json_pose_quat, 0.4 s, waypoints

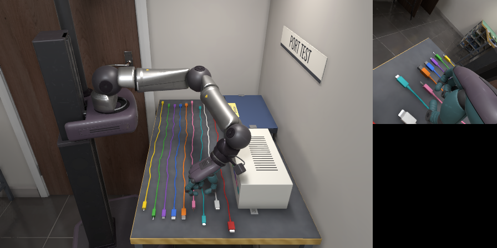R 310 -405 39, 0 0 -100, -100 8 0, 9, tips 18 29 106, 18 64 108, 6 43 74, -10 40 66, -21 39 60. Base. Camera 104 -1018 710, 21 82 -52, 97 -26 -1
{"arm": {"position": [0.310, -0.405, 0.039], "rotation": [0.002, 0.679, -0.734, 0.000], "gripper": 0.009, "thumb": [0.018, 0.029, 0.106], "index": [0.018, 0.064, 0.108], "middle": [0.006, 0.043, 0.074], "ring": [-0.010, 0.040, 0.066], "little": [-0.021, 0.039, 0.060]}, "base": [0.000, 0.000, 0.000]}

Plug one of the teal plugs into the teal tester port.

{"arm": {"position": [0.310, -0.436, 0.030], "rotation": [0.002, 0.593, -0.805, -0.001], "index": [0.017, 0.064, 0.108], "middle": [0.006, 0.044, 0.073], "little": [-0.021, 0.040, 0.059]}}
